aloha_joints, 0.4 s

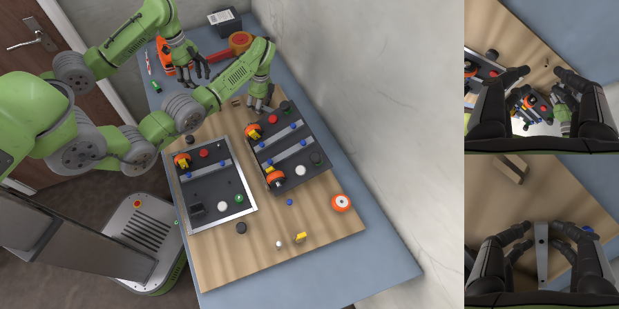R joints 22 29 49 21 42 -122 27, 604 -406 33, 0 0 -100, 99 -12 0, 31, tips 18 -24 147, 18 23 146, -18 24 146, -18 -23 146. L joints -36 33 61 17 61 -127 -100, 526 -203 167, -3 -31 -95, 100 -9 0, 37, tips 18 26 146, 18 -26 147, -18 -26 147, -18 26 147. Torso joints 620. Base. Camera -25 -656 856, 41 27 -87, 43 -90 -8
[-0.620, 0.569, 1.068, 0.304, 1.059, -2.210, -1.753, 0.29, 0.018, 0.026, 0.146, 0.018, -0.026, 0.147, -0.018, -0.026, 0.147, -0.018, 0.026, 0.147, 0.379, 0.507, 0.847, 0.363, 0.731, -2.122, 0.471, 0.25, 0.018, -0.024, 0.147, 0.018, 0.023, 0.146, -0.018, 0.024, 0.146, -0.018, -0.023, 0.146, 0.620, 0.000, 0.000, 0.000]

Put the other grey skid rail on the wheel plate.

[-0.620, 0.569, 1.068, 0.304, 1.059, -2.210, -1.753, 0.29, 0.018, 0.027, 0.146, 0.018, -0.027, 0.147, -0.018, -0.027, 0.147, -0.018, 0.027, 0.147, 0.377, 0.504, 0.846, 0.365, 0.727, -2.121, 0.467, 0.07, 0.018, -0.017, 0.146, 0.018, 0.017, 0.146, -0.018, 0.019, 0.146, -0.018, -0.017, 0.146, 0.619, 0.000, 0.000, 0.000]
